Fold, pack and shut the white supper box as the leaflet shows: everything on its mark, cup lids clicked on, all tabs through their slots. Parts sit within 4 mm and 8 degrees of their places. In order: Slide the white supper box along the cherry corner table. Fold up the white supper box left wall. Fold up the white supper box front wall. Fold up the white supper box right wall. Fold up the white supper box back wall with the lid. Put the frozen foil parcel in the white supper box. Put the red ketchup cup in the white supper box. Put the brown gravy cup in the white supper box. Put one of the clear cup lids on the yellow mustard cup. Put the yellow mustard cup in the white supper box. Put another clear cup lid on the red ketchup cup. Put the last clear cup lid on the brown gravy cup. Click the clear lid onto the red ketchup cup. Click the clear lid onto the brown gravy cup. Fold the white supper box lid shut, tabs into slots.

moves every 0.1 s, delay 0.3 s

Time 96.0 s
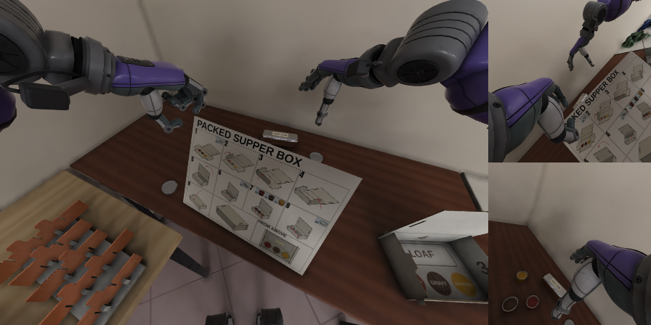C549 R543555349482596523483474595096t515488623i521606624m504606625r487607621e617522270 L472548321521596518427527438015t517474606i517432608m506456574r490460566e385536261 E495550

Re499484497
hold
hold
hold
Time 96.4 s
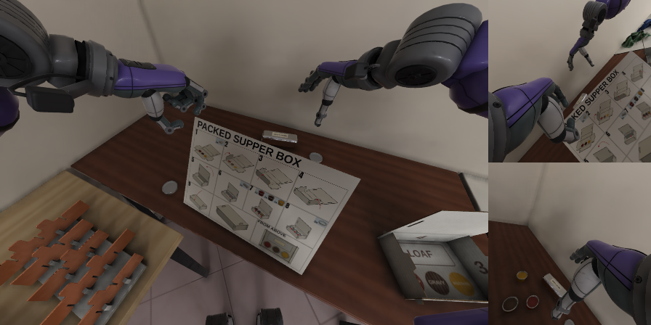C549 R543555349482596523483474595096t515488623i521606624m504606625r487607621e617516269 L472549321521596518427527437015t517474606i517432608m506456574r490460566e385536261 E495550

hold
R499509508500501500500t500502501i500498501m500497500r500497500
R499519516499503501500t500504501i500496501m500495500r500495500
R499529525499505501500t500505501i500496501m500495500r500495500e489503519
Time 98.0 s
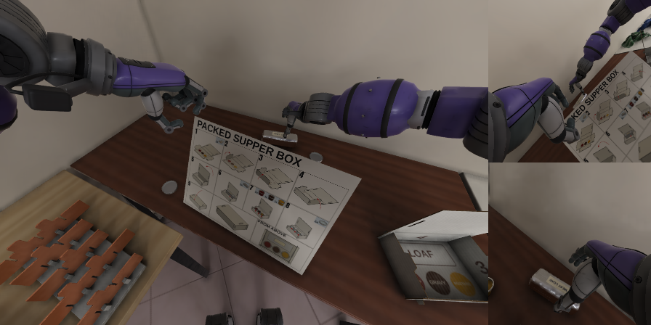C549 R540602388484595526515476596082t515498625i521595626m504596625r487597621e590533299 L472549321521596518427527438015t517474606i517432608m506456574r490460566e385536261 E495550

hold
hold
hold
R500500501
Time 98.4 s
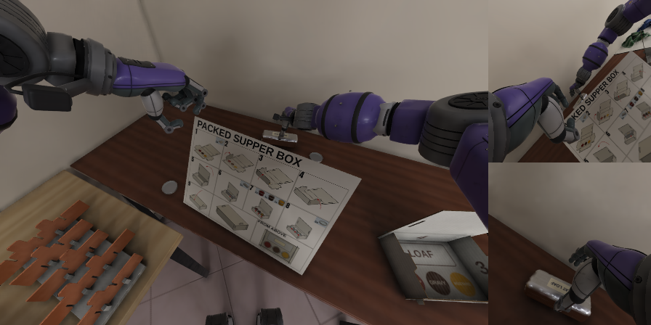C549 R539608392484595528521476595084t515497625i521596626m504596625r487597621e584538301 L472549321521596518427527438015t517474606i517432608m506456574r490460566e385536261 E495550

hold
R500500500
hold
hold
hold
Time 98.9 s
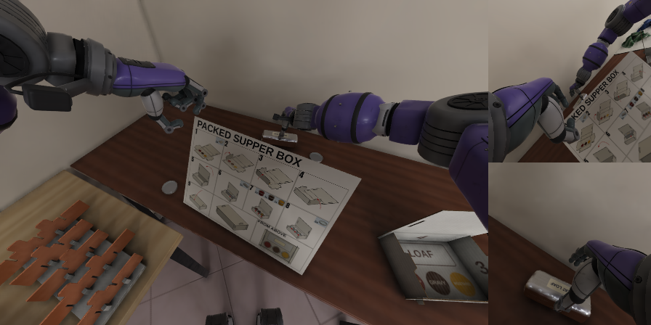C549 R539608392485595528521476595084t515497625i521596626m504596625r487597621e584538301 L472549321521596518427527438015t517474606i517432608m506456574r490460566e385536261 E495550

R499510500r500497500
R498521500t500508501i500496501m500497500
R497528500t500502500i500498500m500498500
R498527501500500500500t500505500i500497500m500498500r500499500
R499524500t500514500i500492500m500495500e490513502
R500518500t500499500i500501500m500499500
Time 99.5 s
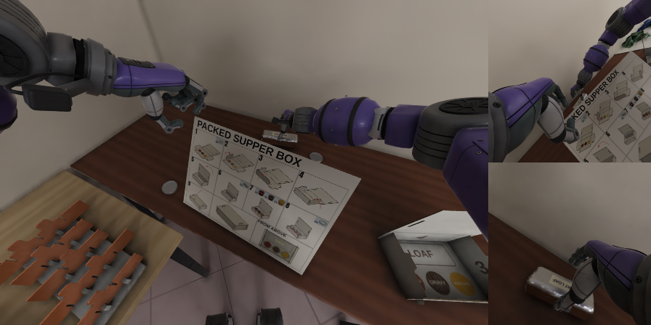C549 R539614392485595528521476595079t515501625i521594626m504595625r488595621e582543301 L472549321521596518427527437015t517474606i517432608m506456574r490460566e385536261 E495550

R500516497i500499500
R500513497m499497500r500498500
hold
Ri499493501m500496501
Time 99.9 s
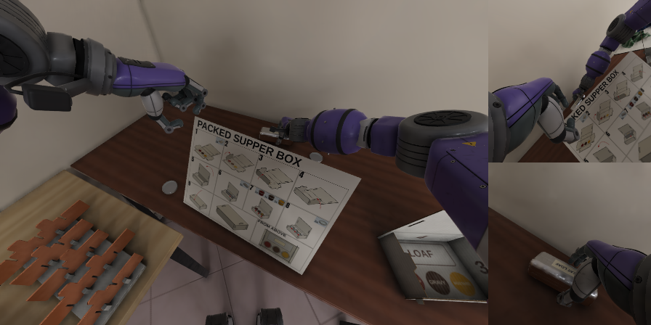C549 R538621393485595529521474594076t515506625i521598625m504596625r488595621e579548302 L472549321521596518427528438015t517474606i517432608m506456574r490460566e385536261 E495550

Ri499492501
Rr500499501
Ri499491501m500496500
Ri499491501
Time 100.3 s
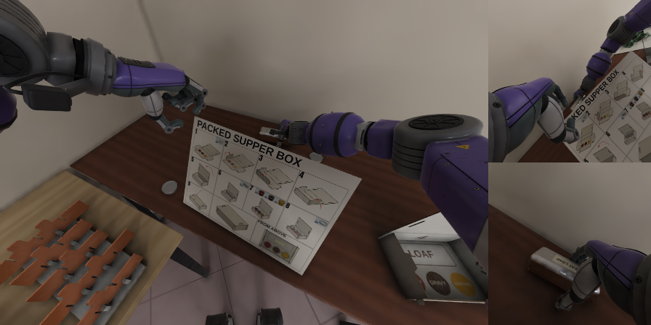C549 R538623393485595528521475595081t515501625i521597625m504595626r488594621e578548302 L472549321521596518427527438015t517474606i517432608m506456574r490460566e385536261 E495550

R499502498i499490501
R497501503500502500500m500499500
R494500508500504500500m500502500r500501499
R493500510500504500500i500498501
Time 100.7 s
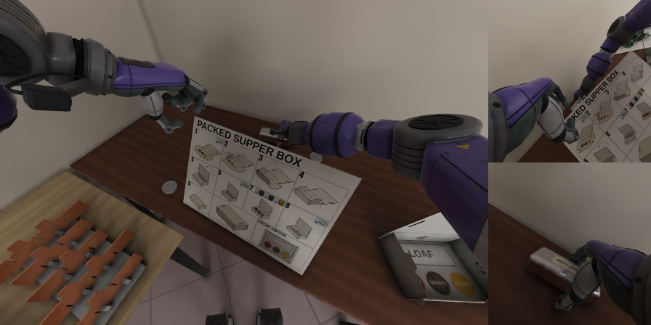C549 R538623393485595528521476595076t515501625i520591625m504591626r488593622e578548302 L472549321521596518427527438015t517474606i517432608m506456574r490460566e385536261 E495550

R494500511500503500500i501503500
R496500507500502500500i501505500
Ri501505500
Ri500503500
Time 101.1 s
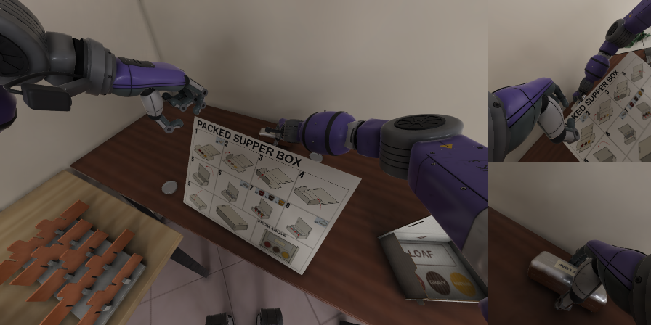C549 R536623397486595528526476593075t515500625i520588626m504593626r488594621e572549304 L472549321521596518427527438015t517474606i517432608m506456574r490460566e385536261 E495550

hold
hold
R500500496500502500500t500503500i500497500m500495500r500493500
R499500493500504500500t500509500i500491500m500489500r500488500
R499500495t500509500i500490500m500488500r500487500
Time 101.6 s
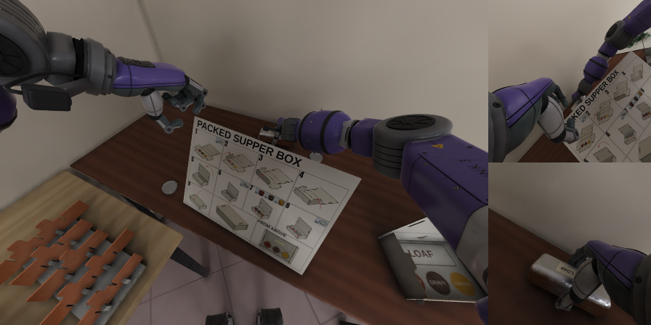C549 R535623397486595529527476593078t515500625i521593626m504593626r488594621e571549304 L472549321521596518427527438015t517474606i517432608m506456574r490460566e385536261 E495550

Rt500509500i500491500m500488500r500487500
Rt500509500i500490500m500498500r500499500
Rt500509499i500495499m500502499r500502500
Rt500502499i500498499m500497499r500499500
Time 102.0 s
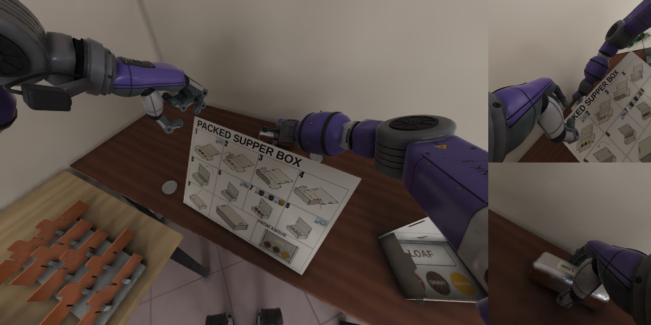C549 R535623396487595529530476592057t515510625i521583626m504581626r488581621e572549303 L472549321521596518427527438015t517474606i517432608m506456574r490460566e385536261 E495550

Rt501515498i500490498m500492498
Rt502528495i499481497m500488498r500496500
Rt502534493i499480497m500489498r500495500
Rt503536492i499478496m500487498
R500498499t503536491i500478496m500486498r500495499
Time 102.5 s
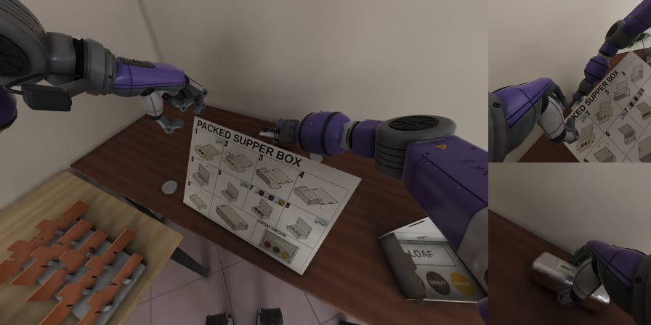C549 R535623396487595529530476592053t515512624i521580625m504579625r488580621e572549303 L472549321521596518427527438015t517474606i517432608m506456574r490460566e385536261 E495550

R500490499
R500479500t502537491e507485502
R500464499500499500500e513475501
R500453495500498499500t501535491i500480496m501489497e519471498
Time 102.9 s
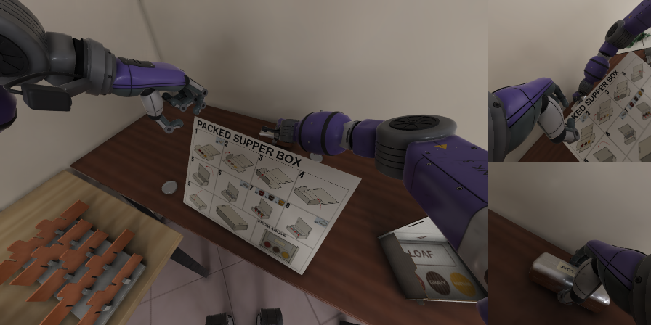C549 R535623395487595529530476592051t516512625i521578625m504578626r487578621e573549303 L472549321521596518427527438015t517474606i517432608m506456574r490460566e385536261 E495550

R501451487500495500500t501533492i500482496m501490497e527470493
R502455477500491500500t501531493i500483497e533471488
R503459470500488500500t501530494i499484497m500491498r500498500e538474482
R503462466499487500500t501530494e537476478
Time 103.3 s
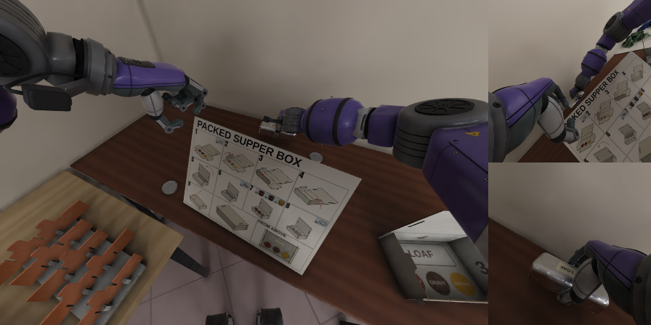C549 R535607394487595529528475593051t516511625i521578625m504577626r487578621e581537302 L472549321521596518427528438015t517474606i517432608m506456574r490460566e385536261 E495550

R503464463499486500500t501529494e535478475
R503463462500485500500i500485498e532479473
R503466462499485500500e529480472
R503466462499485500500t501531494r501497500
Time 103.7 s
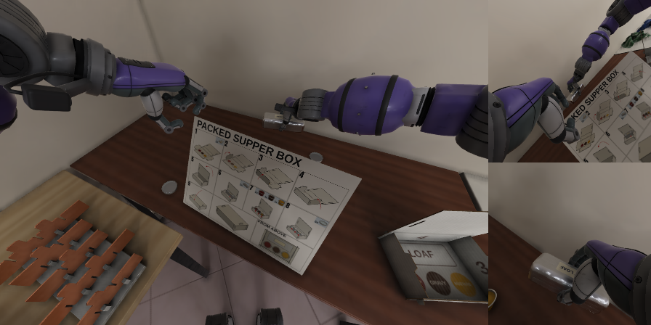C550 R536590380483595526511476596052t516511625i521578625m504577625r487578621e597527293 L472549321521596518427527438015t517474606i517432608m506456574r490460566e385536261 E495550

R503465462499484501500
R503465463499485501500
R502466463500485500500
R502467465500486500500
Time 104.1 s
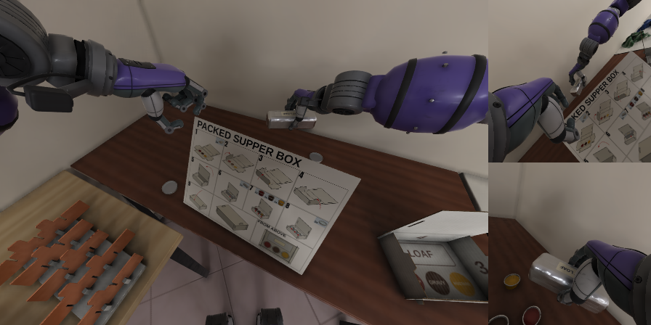C549 R538575364478595522490476596052t516511624i521578626m504577626r488578622e610520280 L472549321521596518427528438015t517474606i517432608m506456574r490460566e385536261 E495550

R502473472500488500500
R501480480499491500500
R500489489
hold
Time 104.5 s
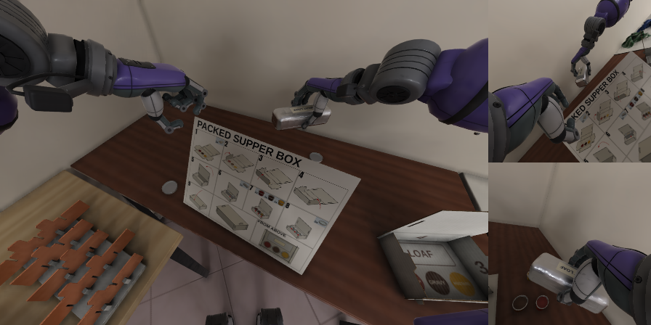C549 R539561348473595517470475592052t516511624i521578626m504577626r488578622e618518268 L472549321521596518427528438015t517474606i517432608m506456574r490460566e385536261 E495550

hold
hold
hold
B498498498
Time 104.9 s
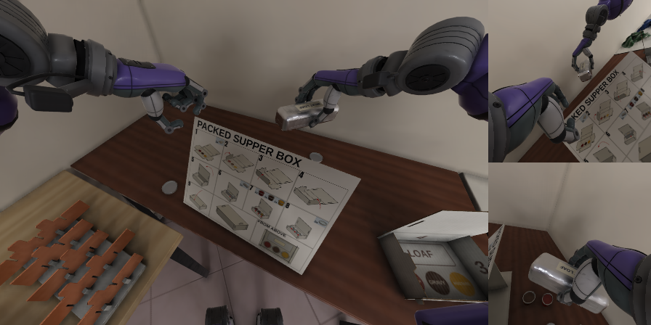C549 R539558344473595514465476591052t516511624i521578626m504577626r488578622e618518266 L472549321521596518427527437015t517474606i517432608m506456574r490460566e385536261 E495550

B493494493
B486489485
B479483476
Rt500530494r500497499 B472478469
B467473463
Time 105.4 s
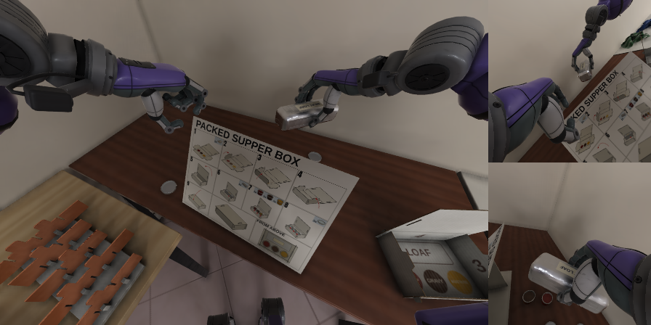C550 R539558344473595514465477591052t516511624i521578626m504577626r488578622e620518264 L472549321521596518427527438015t517474606i517432608m506456574r490460566e387536260 E495550

B463470459
R501498499 B460469456
B458468454
B457467453
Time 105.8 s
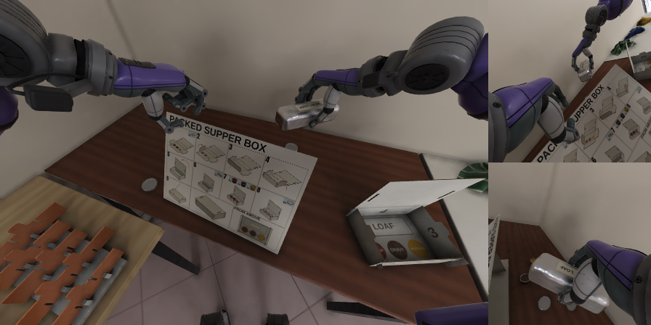C549 R539558344473595514465476591052t515511624i521578626m504577626r488578621e621518262 L472549321521596518427527438015t517474606i517432608m506456574r490460566e388536261 E495550

B458467454
B462470458
B466473462
B470477467
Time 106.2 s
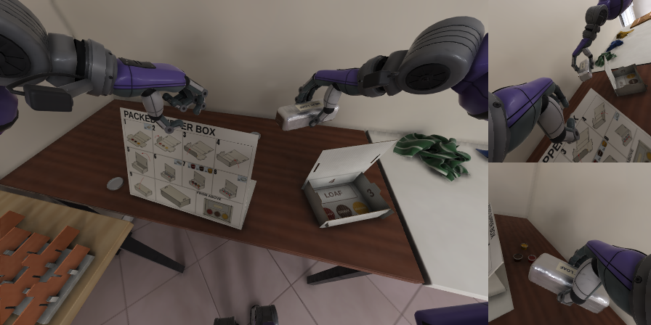C549 R539558344472595514465476591052t515511624i521578626m504577626r488578621e621518262 L472549321521596518427527438015t517474606i517432608m506456574r490460566e388536261 E495550

B476481474
B484486481
B491492488
hold
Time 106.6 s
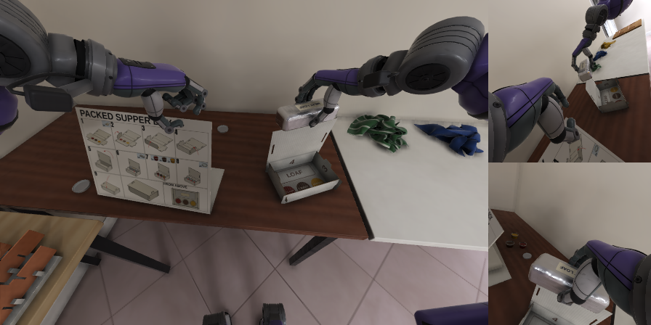C549 R539558344472595514465476591052t515511624i521578626m504577626r488578621e619518265 L472549321520596518427527437015t517474606i517432608m506456574r490460566e386536261 E495550

hold
hold
hold
hold
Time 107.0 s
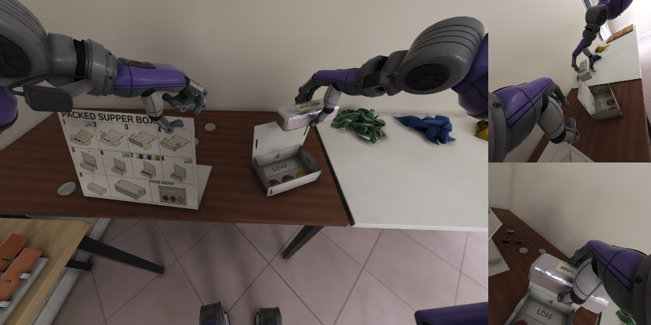C549 R539558344472595514465476591052t515511624i521578626m504577626r488578621e618518266 L472549321521596518427527437015t517474606i517432608m506456574r490460566e385536261 E495550

R500510501 L508509499499502502500
R499523503 L515519499498504504500
R500536504 L523529500497506505500
R501545505 L529536499496508506500
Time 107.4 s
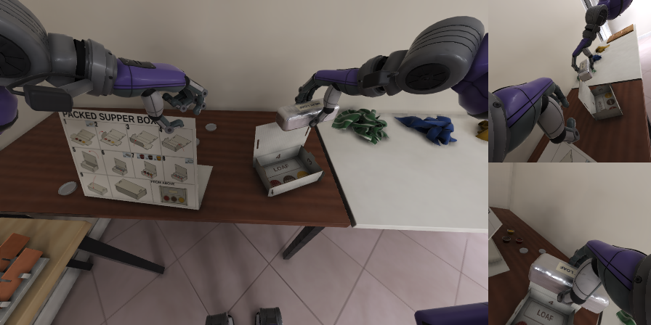C549 R539558345472595515465476591052t515511624i521578626m504577626r488578621e618519267 L472549321520596518427527438015t517474606i517432608m506456574r490460566e386537262 E495550

R501550505m501490497 L532540498495508507500
R501550504e495515510 L533540498495508508500
R500549502e495515510 L532540498496508508500
R500546500e495520508 L531539498496508507500
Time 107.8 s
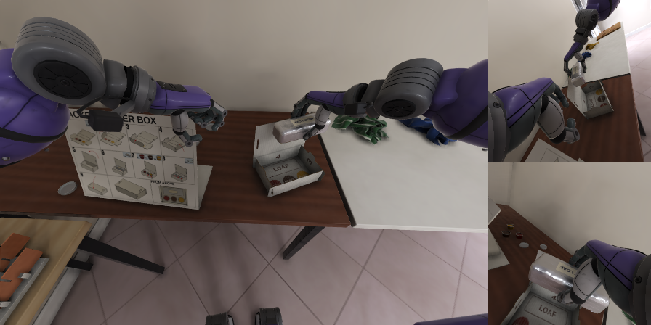C549 R539576346473595514465476591052t515511624i521578626m504577626r488578621e617524270 L483563321514598511419517444015t517474606i517432608m506456574r490460566e394543272 E495550

R500539499e496519506 L530542498496508507500
R501525500t502531494e497511504 L526541499497507506500
R500514499 L520545498498506504500
L513543499499504502500
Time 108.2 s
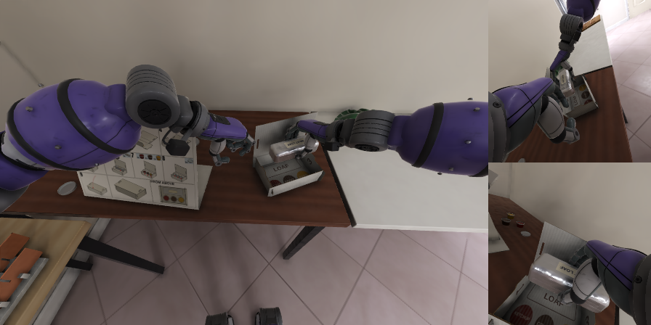C549 R539597347473595514465477591052t515511624i521578626m504577625r488578621e615532273 L496581320503600502411504454015t517474606i517432608m506456574r490460566e407549282 E495550

L506537499e508514498
L502527499500500500500
R500499500 L500514500
hold
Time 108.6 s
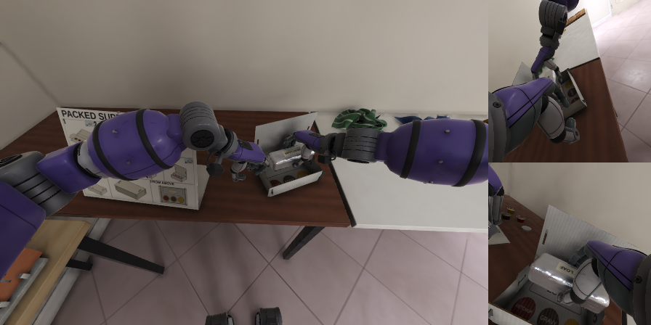C549 R539602347472595514465476591052t515511624i521578626m504577625r488578621e614533274 L504600319497600498408497461015t517474606i517432608m506456574r490460566e414557284 E495550

hold
hold
hold
hold
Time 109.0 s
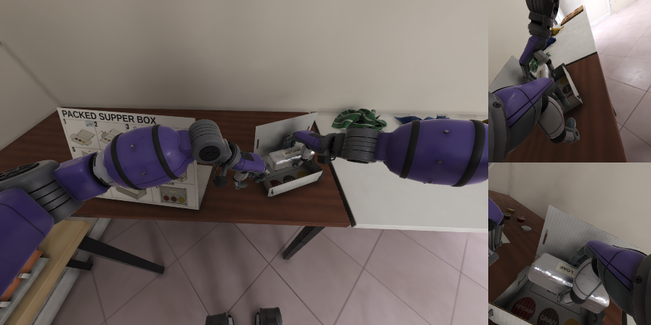C549 R539602347472595514465476591052t515511624i521578626m504577625r488578621e614533274 L504605319497600499408497461015t517474606i517432608m506456574r490460566e414559283 E495550

hold
R499498500 L499499499
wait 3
R499509505500498501500
R498520509501497501500 L500500500
R498529508500497500500
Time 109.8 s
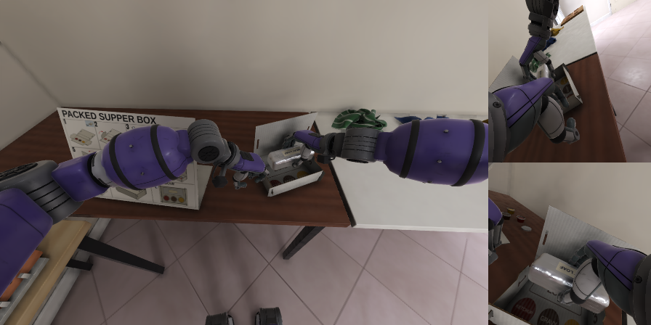C549 R539602347473595514465476591052t515511624i521578626m504577625r488578621e614533274 L504605319497600499408497461015t517474606i517432608m506456574r490460566e414559283 E495550

R499531505
R500529502
R500524500501500500500
R500516500
